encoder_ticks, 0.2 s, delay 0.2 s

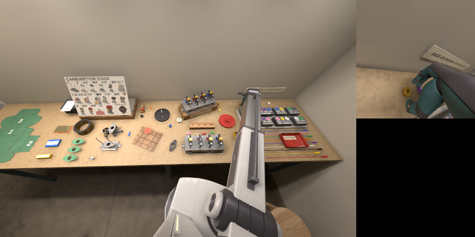R joints 7 81 285 -8 -45 14, 909 -104 889, -1 1 -100, 96 -29 -1, 42, tips 15 19 122, 23 77 123, 6 76 123, -9 31 78, -18 32 70. Torso joints 709. Base. Camera 23 195 1679, 54 20 -82, 34 -94 0
2125,2970,285,1957,1532,2207,42,15,19,122,23,77,123,6,76,123,-9,31,78,-18,32,70,709,0,0,2048

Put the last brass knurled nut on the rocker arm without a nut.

2120,2964,289,1952,1537,2215,31,16,30,120,23,71,123,6,71,122,-9,31,76,-18,32,70,709,0,0,2048
